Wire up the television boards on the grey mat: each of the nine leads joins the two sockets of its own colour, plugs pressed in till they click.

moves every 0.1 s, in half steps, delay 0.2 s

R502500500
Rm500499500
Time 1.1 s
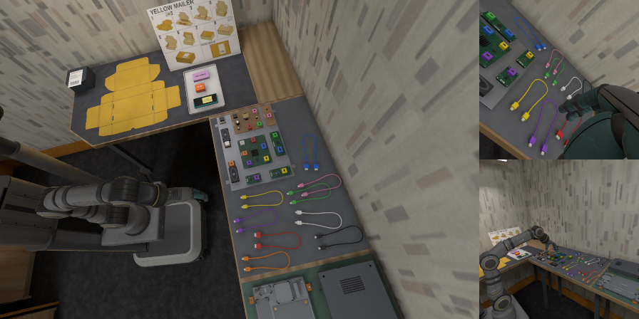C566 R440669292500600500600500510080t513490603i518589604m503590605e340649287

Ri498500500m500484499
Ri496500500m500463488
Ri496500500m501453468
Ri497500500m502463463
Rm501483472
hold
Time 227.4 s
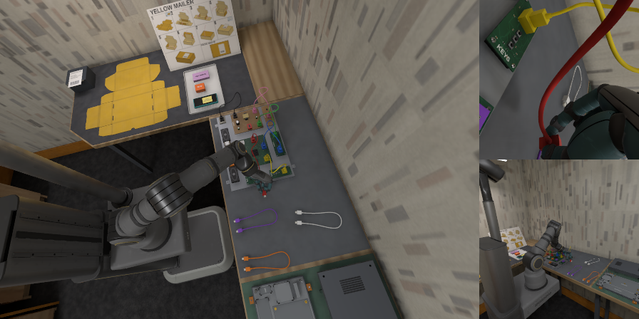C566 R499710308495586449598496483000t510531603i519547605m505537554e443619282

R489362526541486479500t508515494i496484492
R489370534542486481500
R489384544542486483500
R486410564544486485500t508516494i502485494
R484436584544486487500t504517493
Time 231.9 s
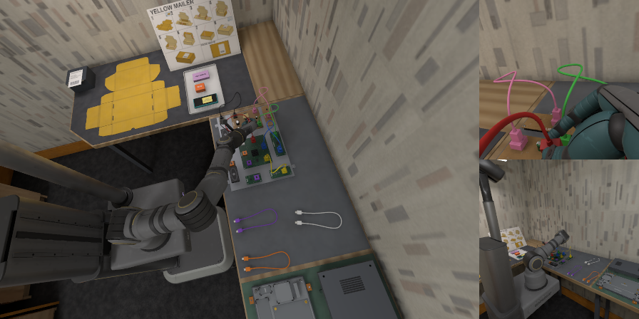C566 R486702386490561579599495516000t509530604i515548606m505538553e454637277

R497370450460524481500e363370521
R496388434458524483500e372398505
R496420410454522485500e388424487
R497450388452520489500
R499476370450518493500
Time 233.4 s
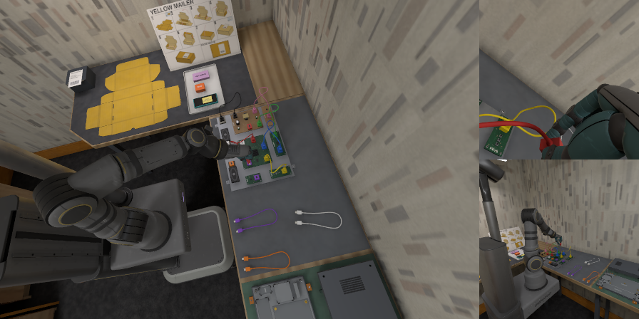C566 R486673325520598497598480496000t509530604i515547606m505538553e401597276

R505634460452506519500
R505642468452506519500
R503642472454504519500
R501628476462504517500
R501608480470502515500
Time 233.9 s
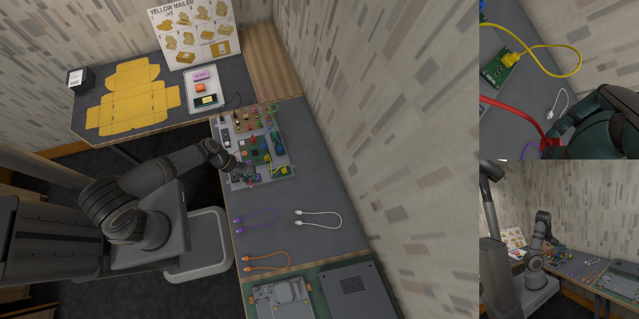C566 R487695312506593463600492497000t509530604i515548606m505538553e424604276

R500582486480502509500
R500562490e542546517
R500546496
R500534498
R500524498
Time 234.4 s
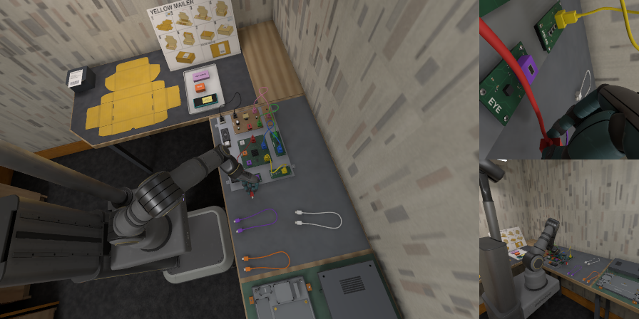C566 R487716308497583445600500496000t509530604i515547606m505538553e441618283

R500516498
hold
R500504500t505513496i501487495
hold
hold
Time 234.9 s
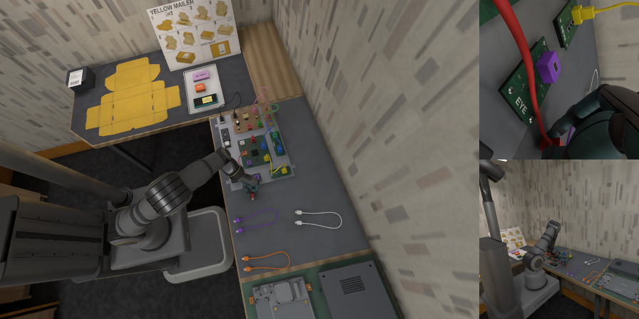C566 R487721308497583444600500495000t509530604i515547606m505538553e444621284

Rt504510497i500490497
Rt501503499i500497499
Rt500499500i500501500
Rt500499500
Rt500499500i500502500
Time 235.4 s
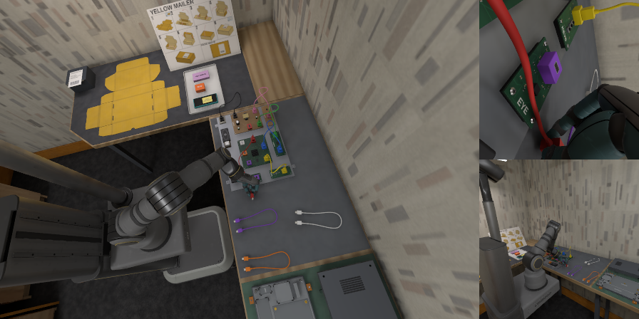C566 R486721308498583444600500495000t509530604i515548606m505538553e444621284

Rt500498500i500502500
Rt501495500i500506500m500500501
Rt503489500i499513499m500499505
Rt503489500i498518499m500500505
Rm500500505
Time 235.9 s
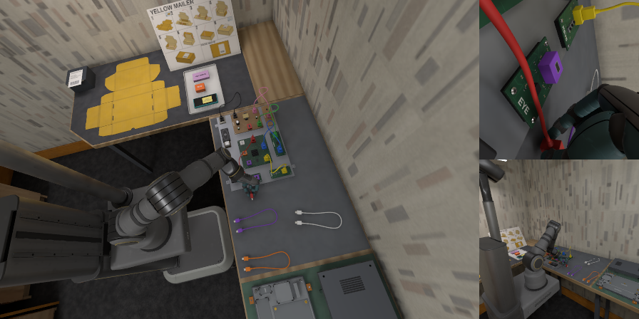C566 R486721308497583445600500495005t509526604i515550606m505538553e444621284

Rt501496500i498504500m500500505
Ri499498500
Rt501499500
Rt501500500m500500501
Rm500500501
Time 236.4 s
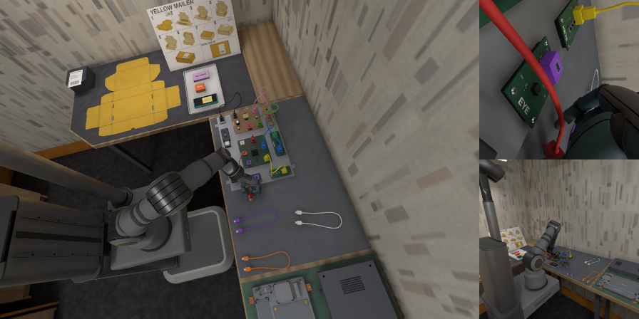C566 R486721308497583445600500495023t512516605i513565605m505537561e444621284

R500496498
R500490500
R502482500
R502472502
R502466504
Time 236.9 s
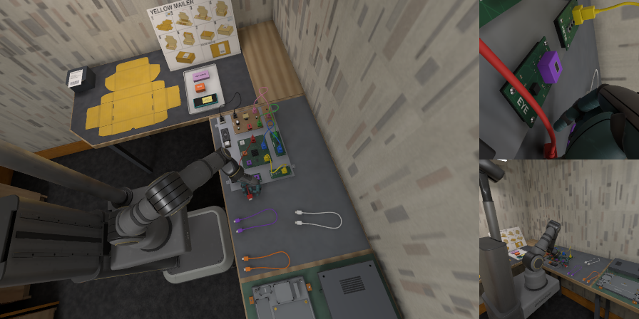C566 R486721308497583445600500495022t513515605i513564605m505537562e444621284

R500466504
R500472504
R500478502
hold
hold
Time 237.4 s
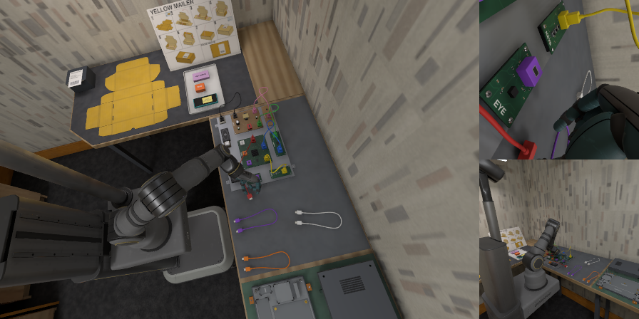C566 R487715308497583445600500496022t513515605i513564605m505537562e441618283

hold
hold
hold
hold
hold
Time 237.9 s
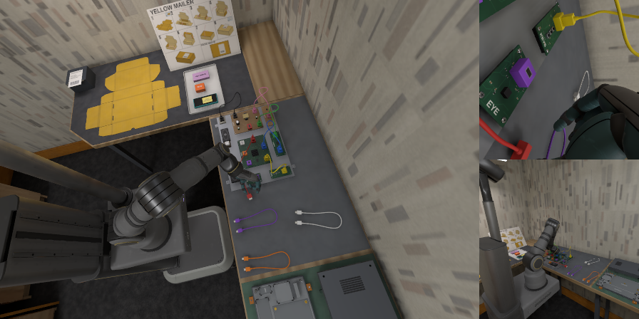C566 R486714309497583445600500495022t513515605i513564605m505537562e440617282

hold
hold
hold
hold
hold
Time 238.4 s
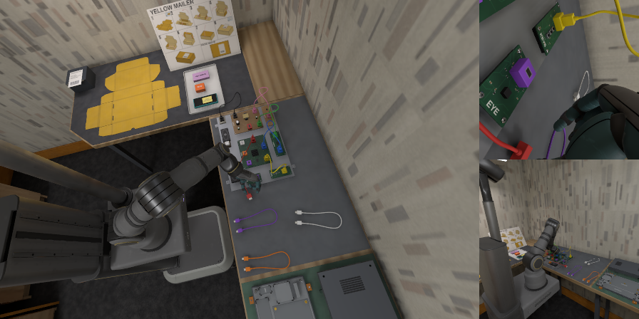C566 R486714309497583445600500495022t513515605i513564605m505537562e440617282

hold
hold
hold
hold
hold
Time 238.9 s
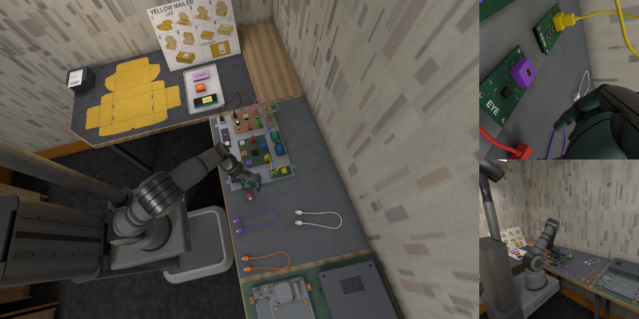C566 R486714309497583445600500495022t513515604i513564605m505537562e440617282

hold
hold
hold
hold
hold
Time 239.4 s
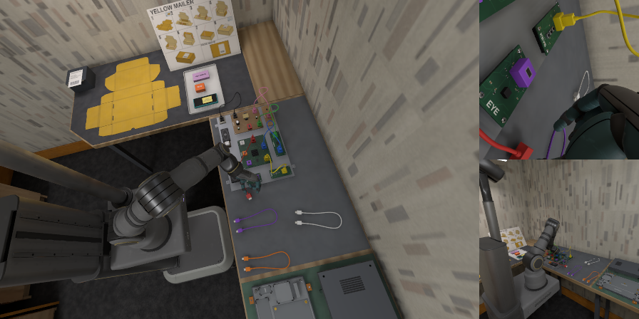C566 R486714309497583445600500495022t513515605i513564605m505537562e440617282

hold
R502488498t500496500i500503500
R502476498i500504500
R502454498t500496500
R500432500
